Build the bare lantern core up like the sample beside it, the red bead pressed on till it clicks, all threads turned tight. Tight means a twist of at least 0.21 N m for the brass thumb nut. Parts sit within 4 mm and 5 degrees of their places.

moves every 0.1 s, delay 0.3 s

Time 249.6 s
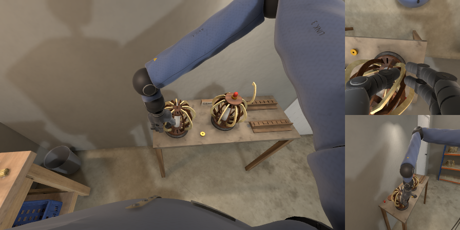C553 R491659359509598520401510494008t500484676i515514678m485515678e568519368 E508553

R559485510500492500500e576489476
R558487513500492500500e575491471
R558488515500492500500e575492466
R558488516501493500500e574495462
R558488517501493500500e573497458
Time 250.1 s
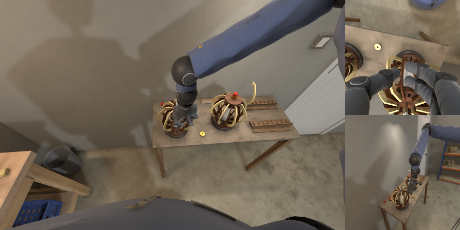C553 R519651362505598521403509480008t500484676i515514678m485515678e600511359 E508553

R558488517501492500500t500499500i500501500m500501500e570500454
R559489518501492500500e565501451
R558490518501493500500
R558490519501493500500
R557490519501493500500e551506449
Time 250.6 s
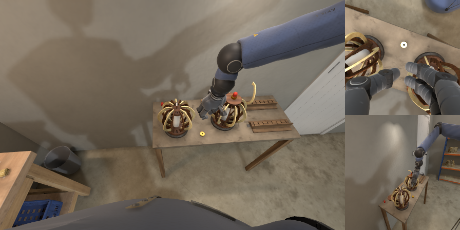C553 R550646371501597523406509466009t500484676i515515678m485515678e637508339 E508553

R557491519501492501500i500501500e544506450
R558491519501492500500
R558493520501493500500e537518455
R557494521501493500500t500499500m500501500e535531458
R557498522501492500500e531537462
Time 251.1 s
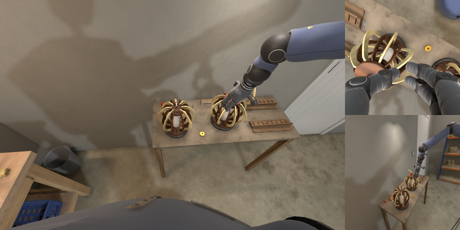C553 R580641382496597524412507453010t500483676i515516678m485515678e664509313 E508553

R556503524501492500500e523530470
R554509527501493500500e514519481
R550516529501493500500e506513493
R546523529501493500500e501513502
R543528530501493500500
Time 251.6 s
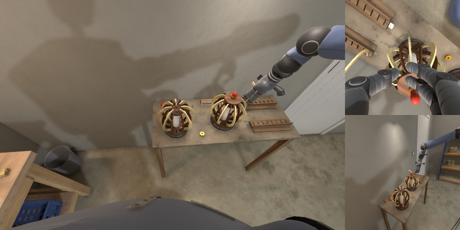C553 R610641394491597524419507441012t500482676i515516678m485516678e679522293 E508553

R540532530501493499500
R534533530501494499500
R526531528501495499500
R516526522501497499500
R506518516e491510517
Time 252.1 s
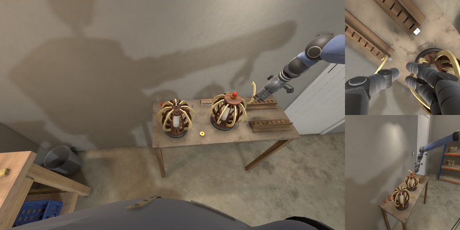C553 R634655410487597522428506431012t500482676i515516678m485516678e679529295 E508553

R501510510e494506511
R498503504501500500500e496503507
Re498504504
hold
hold
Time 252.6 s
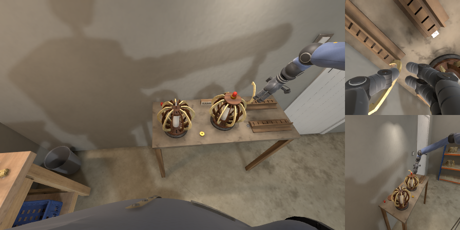C553 R641666419486597522431506428012t500482676i515516678m485516678e675534303 E508553

hold
hold
R497502504
R496506508
R497507511
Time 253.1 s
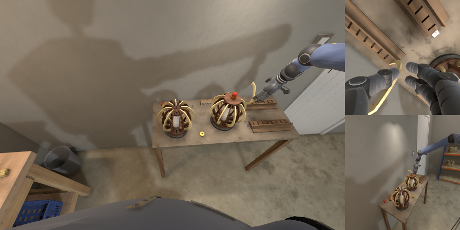C553 R641667419486597522431506428012t500482676i515516678m485516678e675535304 E508553

R499505511501500499500
R499503509
R500501506
R500499503
R500499501
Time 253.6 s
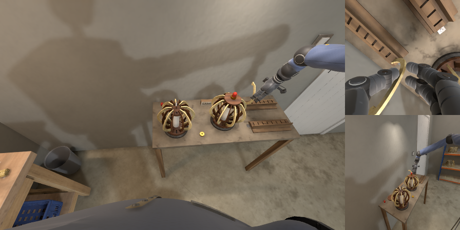C553 R640670424486596522431507428012t500482676i515516678m485516678e672537308 E508553

hold
hold
Rt500503500i500497500m500495500
Rt500504500i500496500
Rt500504500i500496500m500494499
Rt500504500i500496500m500494499
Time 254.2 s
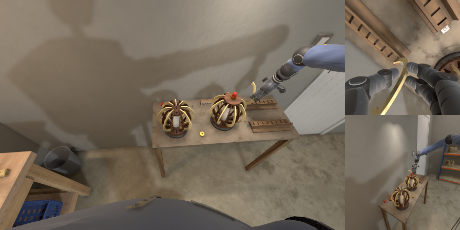C553 R641671426486596523431507428012t500482676i515516678m485516678e671538309 E508553

Rt500504500i500496500m500495500
Rt500504500i500496500
Rt500501500i500501500m500499500
Rt500510495i500493497m500491496
Rt500521489i500485493m500482491
